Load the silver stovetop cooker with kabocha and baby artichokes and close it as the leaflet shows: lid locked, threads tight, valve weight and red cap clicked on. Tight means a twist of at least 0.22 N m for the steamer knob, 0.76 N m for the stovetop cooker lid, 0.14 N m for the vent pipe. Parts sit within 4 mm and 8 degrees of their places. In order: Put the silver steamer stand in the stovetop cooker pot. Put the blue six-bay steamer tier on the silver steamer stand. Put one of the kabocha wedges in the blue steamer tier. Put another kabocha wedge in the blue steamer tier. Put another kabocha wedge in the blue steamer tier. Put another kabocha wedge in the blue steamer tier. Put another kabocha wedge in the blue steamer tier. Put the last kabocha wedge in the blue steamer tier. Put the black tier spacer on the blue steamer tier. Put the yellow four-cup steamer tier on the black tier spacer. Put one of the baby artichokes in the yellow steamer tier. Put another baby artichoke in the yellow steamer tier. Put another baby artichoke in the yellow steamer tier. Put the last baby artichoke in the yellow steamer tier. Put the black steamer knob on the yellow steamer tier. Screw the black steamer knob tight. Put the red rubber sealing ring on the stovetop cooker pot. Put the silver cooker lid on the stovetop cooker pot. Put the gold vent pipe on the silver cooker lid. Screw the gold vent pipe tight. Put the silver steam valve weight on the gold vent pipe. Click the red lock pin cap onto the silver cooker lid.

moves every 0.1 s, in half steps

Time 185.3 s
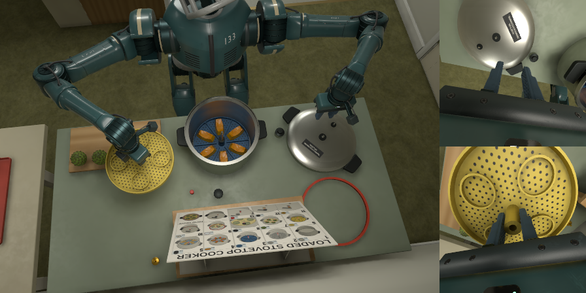C570 R441737326500600499580500440025e381695370 L592736361499600500401499486034e627700425

R625470557500450498500
R625474557500452498500
R625478557500452498500e581466452
R625480557500452500500
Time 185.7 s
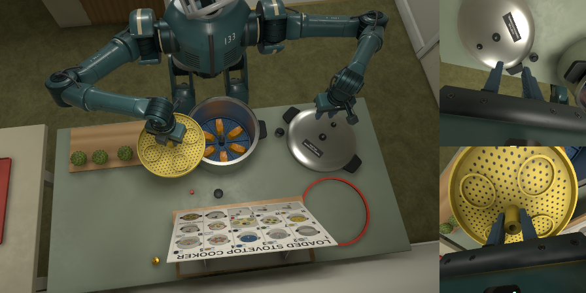C570 R467732338500600499596500472025e396689359 L592736361499600500401499486034e627700425

R625486557500454500500
R625494557502456498500
R622508555502464498500e609486468
R612522551500474498500e604492478
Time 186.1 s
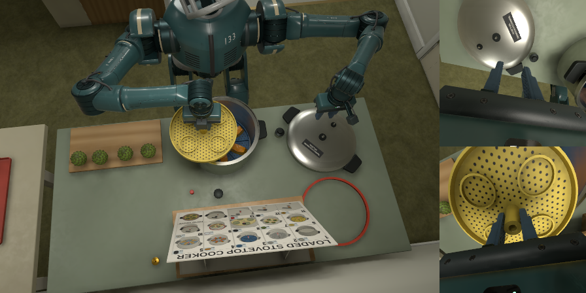C570 R493731349500600500600500503025e418685351 L592736361499600500401499486034e627700425

R583542540500484498500e579504484
R551556523e550520487
R523552509500498498500
R508540503
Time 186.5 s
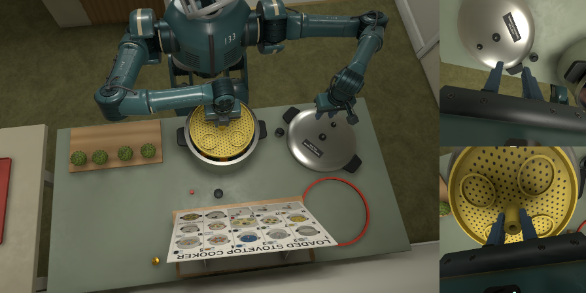C570 R505741355500600500599500511025e431687348 L592736361499600500401499486034e627700425

R502520500
R500506500
hold
hold
R500500502
